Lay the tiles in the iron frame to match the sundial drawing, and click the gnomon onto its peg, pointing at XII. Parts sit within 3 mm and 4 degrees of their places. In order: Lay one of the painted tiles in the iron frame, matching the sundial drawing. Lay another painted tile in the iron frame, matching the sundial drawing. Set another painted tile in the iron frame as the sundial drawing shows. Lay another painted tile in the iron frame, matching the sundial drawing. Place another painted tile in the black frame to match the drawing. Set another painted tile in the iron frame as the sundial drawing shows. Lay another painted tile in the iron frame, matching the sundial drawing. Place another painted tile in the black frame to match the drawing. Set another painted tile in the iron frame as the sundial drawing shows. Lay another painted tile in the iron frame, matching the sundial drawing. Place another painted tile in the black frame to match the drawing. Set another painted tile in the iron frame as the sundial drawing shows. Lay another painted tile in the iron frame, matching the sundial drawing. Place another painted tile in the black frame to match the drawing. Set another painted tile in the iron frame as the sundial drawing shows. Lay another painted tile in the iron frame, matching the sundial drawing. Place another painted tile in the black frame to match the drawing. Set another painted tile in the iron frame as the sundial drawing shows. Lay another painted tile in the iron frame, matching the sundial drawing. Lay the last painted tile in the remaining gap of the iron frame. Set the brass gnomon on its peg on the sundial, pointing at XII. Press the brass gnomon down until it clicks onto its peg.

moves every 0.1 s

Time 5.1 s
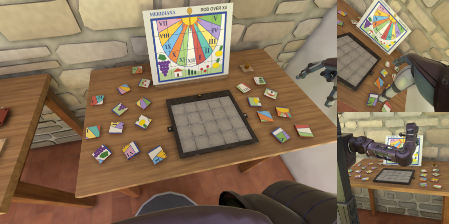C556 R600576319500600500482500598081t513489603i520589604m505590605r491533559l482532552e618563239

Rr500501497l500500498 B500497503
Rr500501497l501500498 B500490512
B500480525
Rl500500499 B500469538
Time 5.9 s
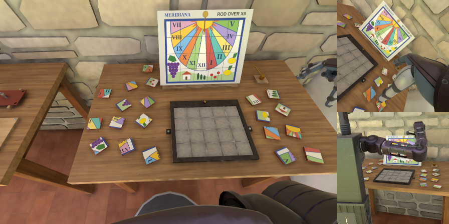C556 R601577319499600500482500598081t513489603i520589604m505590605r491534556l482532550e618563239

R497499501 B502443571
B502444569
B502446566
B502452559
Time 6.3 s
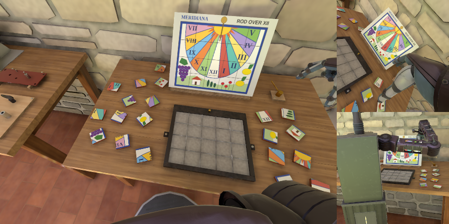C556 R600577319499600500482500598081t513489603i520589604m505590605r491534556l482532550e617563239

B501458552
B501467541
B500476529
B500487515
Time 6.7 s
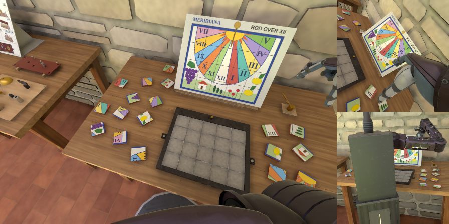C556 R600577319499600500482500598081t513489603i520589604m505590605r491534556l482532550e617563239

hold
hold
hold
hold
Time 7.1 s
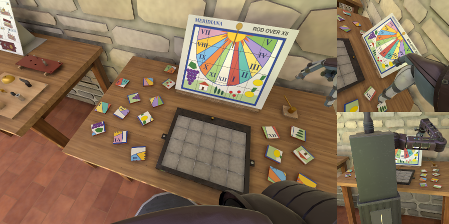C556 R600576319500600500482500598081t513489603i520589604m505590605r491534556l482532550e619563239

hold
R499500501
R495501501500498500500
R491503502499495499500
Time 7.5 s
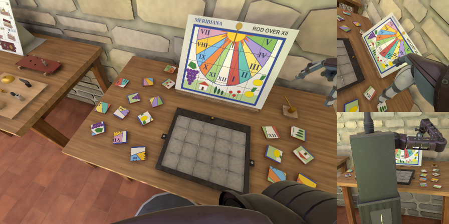C556 R600576319499600500482500598081t513489603i520589604m505590605r491534556l482532550e618563239

R487507504498491499500
R483510505496487499500e501502511
R478513506496482500500e500503516
R473515507496478499500e500504518
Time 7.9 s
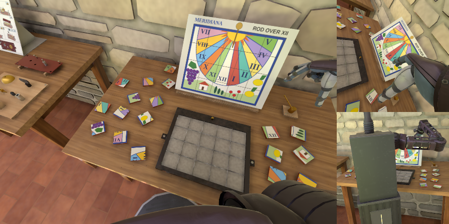C556 R594580321501600496466504594081t513489603i520589604m505590605r491534556l482532550e618563243

R469517506495475499500e500499520
R467517505495473499500e499497524
R466517503495470499500e499495524
R465517501495467498500e498494526
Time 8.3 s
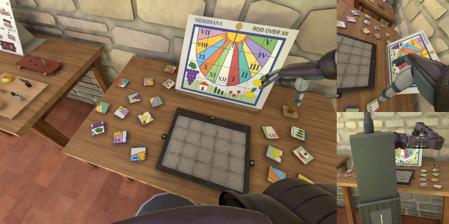C556 R583587323505599491436510576081t513489603i520589604m505590605r491534556l482532550e618562252

R466517498495466498500e497490527
R469516496495465499500e496488526
R473515493495465499500e496483524
R479514491496465499500
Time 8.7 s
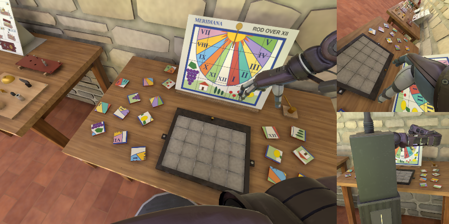C556 R571593321512599488409516538081t513489603i520589604m505590605r491534556l482532550e617557262

R485513488495467499500
R491511487495469500500
R497510486495471501500
R504507485495474502500
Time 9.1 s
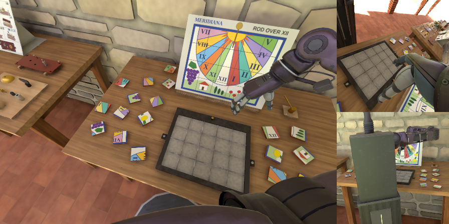C556 R568597317518598488402518497081t513489603i520589604m505590605r491534556l482532550e615550268

R510505484496478502500e495457501
R516502483497482503500e494449497
R523500482497486503500e494448491
R528499479498489504500e495460486
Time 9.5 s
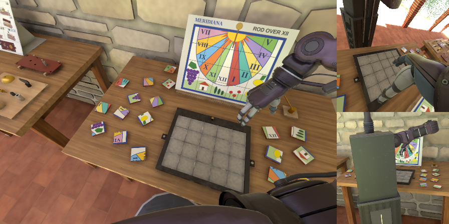C556 R573599311517598489405513471081t513489603i520589604m505590605r491534556l482532550e614536268

R527497480499491505500e496470485
R527496481500494505500e496474483
R526495481501497505500e496477482
R525495481502499505500e496479480
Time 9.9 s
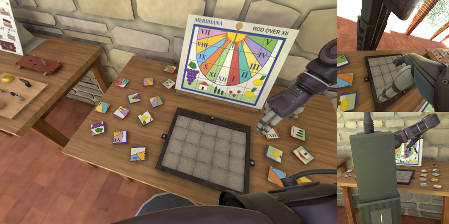C556 R582598305512599490407507463081t513489603i520589604m505590605r491534556l482532550e612525262

R523494482503500505500e497482480
R520495483504501505500e497486481
R518495485504502504500e497488482
R515496487504502504500e498492484
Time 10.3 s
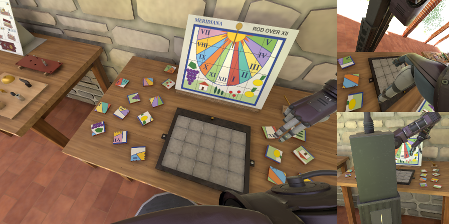C556 R591596298504600496407502464081t513489603i520589604m505590605r491534556l482532550e611519254

R513496489503502503500e498493486
R509497491503502502500
R506498493502502501500
R502499496
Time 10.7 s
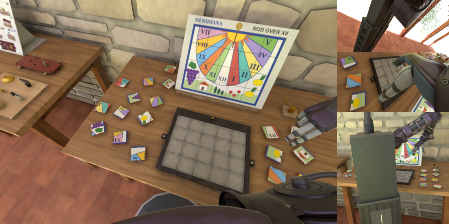C556 R595595294500600500406500467081t513489603i520589604m505590605r491534556l482532550e610516249

hold
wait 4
R498499500
hold
hold
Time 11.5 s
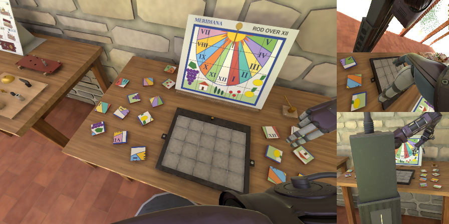C556 R595594293500600500405500467081t513489603i520589604m505590605r491534556l482532550e610516249

hold
R500500499500502500500i500497501m500499500
R503500497500505500500t500510503i500492503m500495501r500500499l500501499
R508500494500509500500t500504501i500497501m500496500r500499500l500501500
R512500491500512500500t500513503i500493502m500493501r500500499l500500499
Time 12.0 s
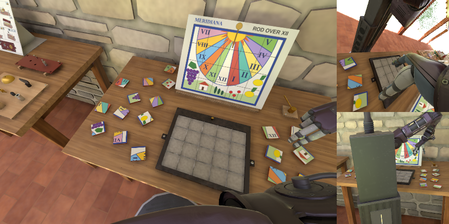C556 R597594292500600500404500473077t513495605i520583606m505586606r491534555l482533550e609516247

R515503488500515500500t500499499i500502499m500499499r500500501l501500501
R517507487500518500500
R518514486500519500500e503507482
R518519486500519500500t500497500m500501500e506514480
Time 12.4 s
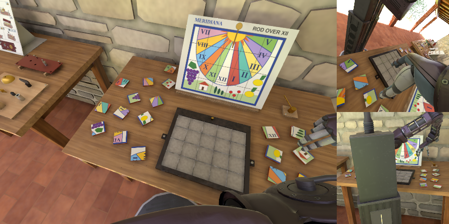C556 R603597288500600500400500495076t513495604i520582607m505585605r492534556l482533550e609516241

R518525487500519500500r500500499e509521479
R518530487500519499500e509524480
R517534487500519499500e509528481
R517537486500519499500e508530481
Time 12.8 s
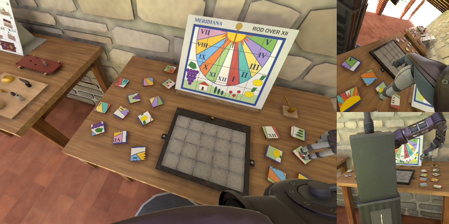C556 R611608282500600500402500520077t513494604i520582607m505585605r492534555l482533550e612524233

R517538486500519500500e507530482
R518540486500519500500e506532483
R518539487500519499500e505533485
R518538487499519499500e503534484
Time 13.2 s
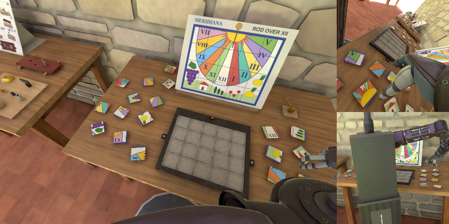C556 R618623277499600501410499544077t513494605i520582607m505585605r492534555l482533550e615536226

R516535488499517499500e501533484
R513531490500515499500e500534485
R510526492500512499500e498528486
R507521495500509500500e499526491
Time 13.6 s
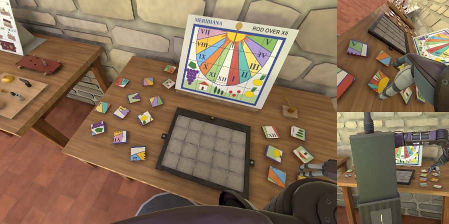C556 R623635273500600500420500560077t513494605i520582607m505585605r492534555l482533550e615549220

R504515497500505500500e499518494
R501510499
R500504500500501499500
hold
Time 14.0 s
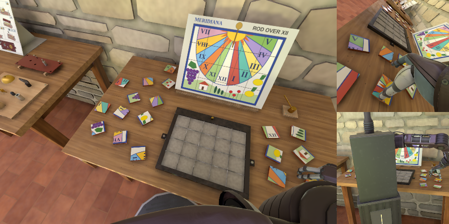C556 R625640272500600500424499565077t513494605i520582606m505585605r492534555l482533550e614553219

hold
hold
R505500500e499509499
R512500500e498515497
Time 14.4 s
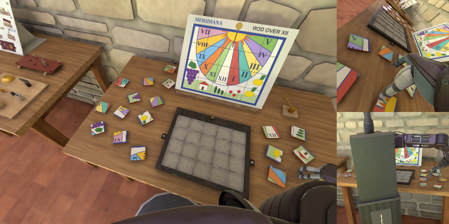C556 R626640272500600500424500565077t513494605i520582606m505585605r492534555l482533550e614554219

R520500499
R523499499
R520499499e501514506
R514499500
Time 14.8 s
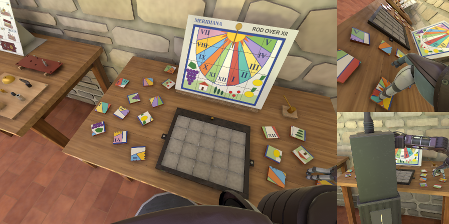C556 R634641271500600500424500565078t513494605i520582606m505585605r492534555l482533550e614560220

R507500500
R504500500
hold
hold
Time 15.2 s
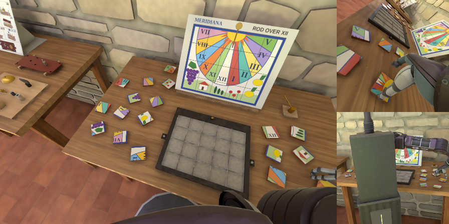C556 R636640271500600500424500565078t513494605i520583606m505585605r492534555l482533550e614561220

hold
R503499500
R507499500
R511499500500501500500
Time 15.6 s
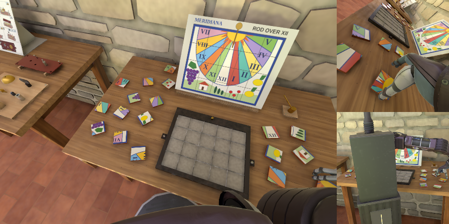C556 R638640271500600500424500566078t513494605i520583606m505585605r492534555l482533550e615562221

R512499500
R510499499
R505500500
hold
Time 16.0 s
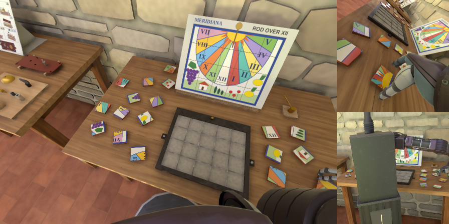C556 R642640270500600501425499566078t513494605i520583606m505585605r492534555l482533550e615563224

hold
R499499500
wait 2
R499504501
R498509501
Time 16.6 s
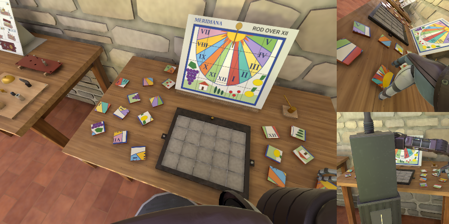C556 R642641270500600500425500566078t513494605i520583606m505585605r492534555l482533550e615564224

R498512501
R498511500
R498508500500500501500
R499506500
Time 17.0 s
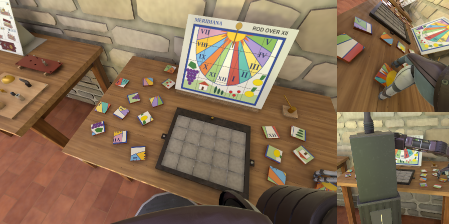C556 R642645270499600501425499566078t513494605i520583606m505585605r492534555l482533550e615567225

hold
hold
R498499501
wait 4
R498501501
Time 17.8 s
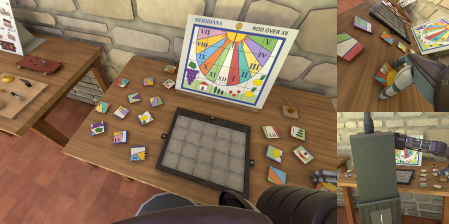C556 R642646270499600501425499566078t513494605i520583606m505585605r492534555l482533550e615568226

R498503501
R499504501
R499505500
R499505500e498509502
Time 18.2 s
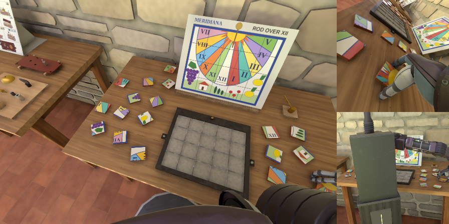C556 R642648270499600501425498566078t513494604i520583606m505585605r492534555l482533550e615569227

R498505500e497510500
R499499501e501498503
Ri500503499e501495502
R499499501i501503498
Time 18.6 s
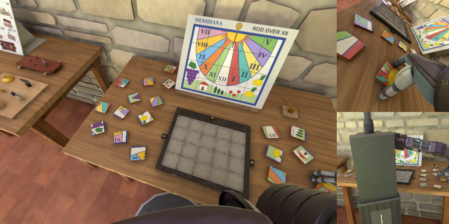C556 R642648270499600501425499566078t513493604i520583606m505585605r492534555l482533550e615569227

Ri500503499
Ri500502499
hold
R498499500t500505500i500500499m500495500
R498498499500499499500
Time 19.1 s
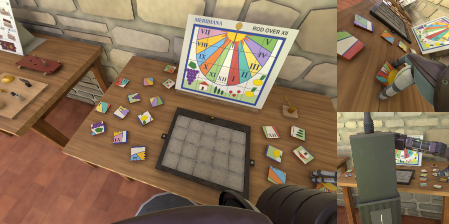C556 R642648270499600501425499566076t513494605i519582607m505585605r492534555l482533550e615569226

Rt500505500m500495500
Rt500504500m500495500
Rt500505500i501503498m500495500
Ri501505498m500495500
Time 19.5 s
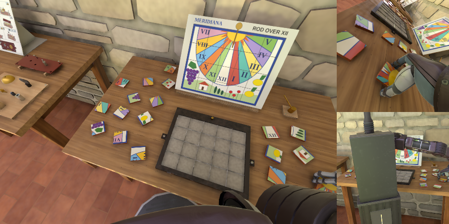C556 R642647270500600501424499565066t513501605i519580607m505578605r492534555l482533550e615569226

Rt500504500i501508498m500495500
Rt500504500m500495500
Rt500504500m500495500
Rt500504500m500495500
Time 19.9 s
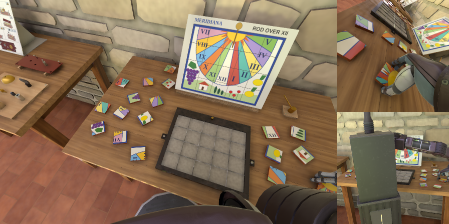C556 R642647270500600501424499565062t513505605i520587605m505572605r492534555l482533550e615569226

Rt500504500m501500500
Ri499498501m500498500l500500499
Rt500508500i499496501m500496499r500500498l500500498
Rt500511500i499494502m500493499
Rm500493499r500500497l501500498
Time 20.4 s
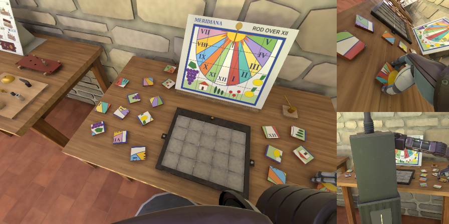C556 R642647270500600501424499565059t513507605i520584606m505572605r492534554l482533549e615569226

Rt500511499i500496501m500492499l501500498
Rr500500498
Rt500510499r500500498l500500498
Rm500491499r500500498l500500498
hold
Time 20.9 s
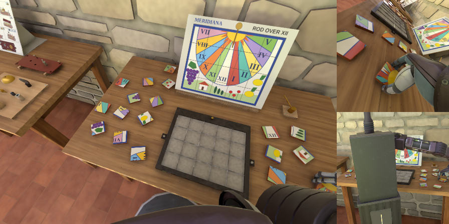C556 R642647270500600501424499565055t514509605i519580607m505573605r492534551l482533546e615569226

Rr500500498l500500498
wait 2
R499490501t499508500m500492499r500501498l500501499
R498481501t499507500i500501500m500493499
R493472504t499506500l500501499
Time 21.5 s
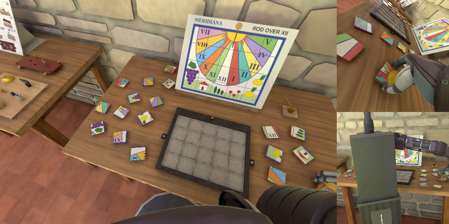C556 R642644270500600501424499565055t513508605i519580607m505573605r492534548l482534544e615566225

R485471508500499500500r500501499l500501499
R474473515500497500500i500501500
R464480521500496500500t499506499r500501500
R455488527499495500500
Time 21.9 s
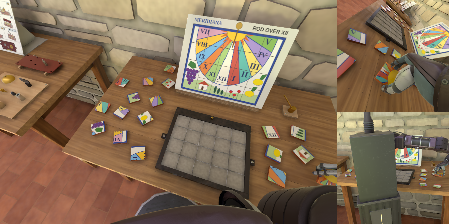C556 R636635274500600501423500564056t513508605i519581607m505572605r492535547l482535543e614559220

R450494531500494500500
R446498533500493500500
R446499533500493500500
R445499532500494500500t500506500m500494499l500500501
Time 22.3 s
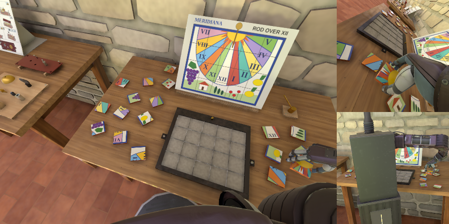C556 R615633287501600500417501556057t513508604i519581607m505572605r492535548l482535543e616555223

R446499532500494500500
R446499532501494501500
R446499533501493501500
R446500532500493501500
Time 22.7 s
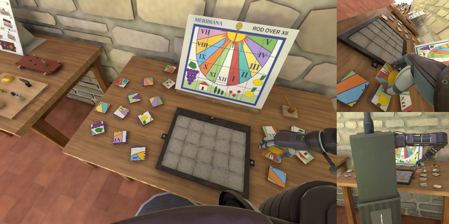C556 R595633299500600500413500549057t513508604i519581607m505572605r492535548l481535544e618553235

R446500532500494500500
R446499532500494500500
R446499532501494500500
R446499532500493500500
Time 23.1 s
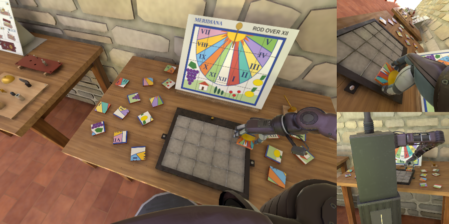C556 R575633311500600500409500542057t513508604i519581607m505572605r492535548l481535544e619554253

R447501531500494500500
R451503529500494500500
R457506525501495500500
R466508519501496500500
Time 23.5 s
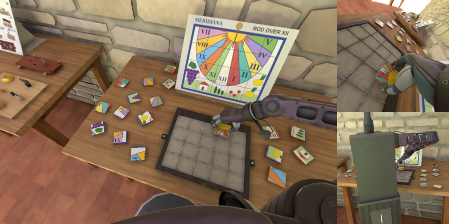C556 R556635322501600500406501534057t513508604i519581607m505572605r492535548l481535544e614558272

R476510513
R486508508500499501500e491502519
R492506503500499500500e495500510
R496502502
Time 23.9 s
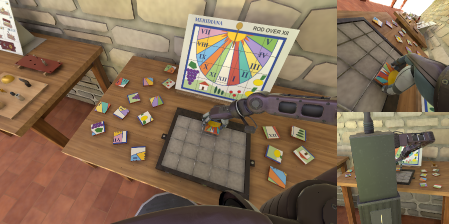C556 R550638327500600500405500532057t513508604i519581607m505572605r492535548l481535544e610559280

hold
hold
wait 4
R500499498
hold
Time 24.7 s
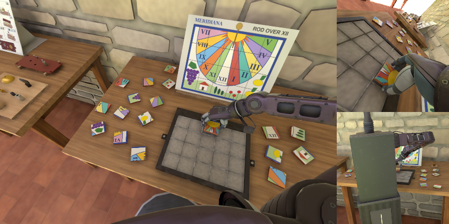C556 R549639327500600500405500532057t513508604i519581607m505572605r492535548l481535544e610560280

hold
hold
R498505501497499502500
R497510502495499503500
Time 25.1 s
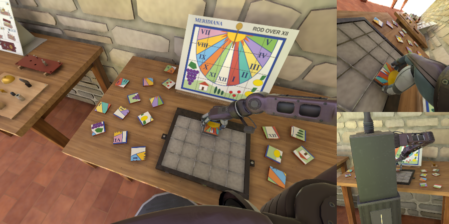C556 R550639326500600499405500532057t513508604i519581607m505572605r492535548l481535544e610560281

R497512503494499504500
R498509502496499503500
R498506501
R499503500
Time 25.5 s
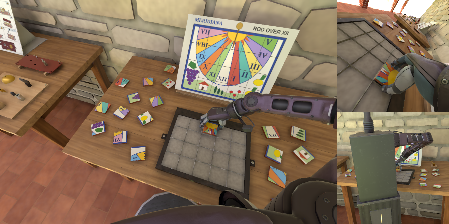C556 R549643327496600493405498530057t513508604i519581607m505572605r492535548l481535544e608563283

R499501500
R500500501
hold
hold
